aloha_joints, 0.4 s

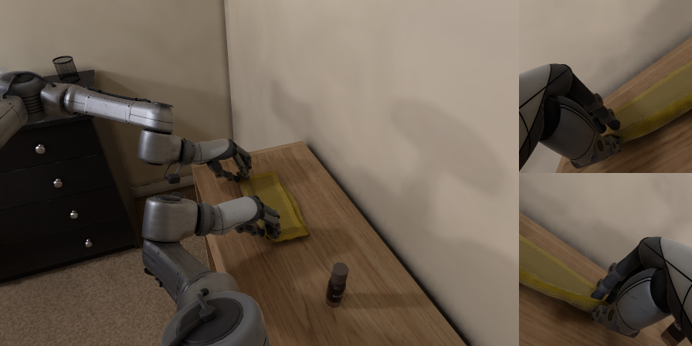R joints 93 5 -100 93 26 -95 123, 628 212 36, 50 -2 -86, 86 -3 50, 5, tips 17 42 134, 27 62 137, 7 65 136, -12 68 134. L joints 25 87 -32 114 -152 34 -114, 635 414 34, 50 -2 -87, -87 3 -50, 12, tips 16 -37 134, 26 -62 138, 7 -68 136, -11 -66 133. Torso joints 676. Camera 453 -273 627, 25 73 -64, 94 -33 -1
[0.443, 1.516, -0.553, 1.990, -2.652, 0.592, -1.995, 0.11, 0.016, -0.037, 0.134, 0.026, -0.062, 0.138, 0.007, -0.068, 0.136, -0.011, -0.066, 0.133, 1.615, 0.087, -1.750, 1.630, 0.448, -1.659, 2.144, 0.05, 0.017, 0.042, 0.134, 0.027, 0.062, 0.137, 0.007, 0.065, 0.136, -0.012, 0.068, 0.134, 0.676]

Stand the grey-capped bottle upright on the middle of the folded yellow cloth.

[0.450, 1.545, -0.547, 2.007, -2.627, 0.596, -1.992, 0.58, 0.012, -0.012, 0.134, 0.025, -0.089, 0.136, 0.007, -0.088, 0.135, -0.011, -0.088, 0.132, 1.627, 0.095, -1.729, 1.655, 0.458, -1.681, 2.135, 0.58, 0.012, 0.012, 0.133, 0.025, 0.090, 0.135, 0.007, 0.089, 0.135, -0.011, 0.089, 0.131, 0.676]
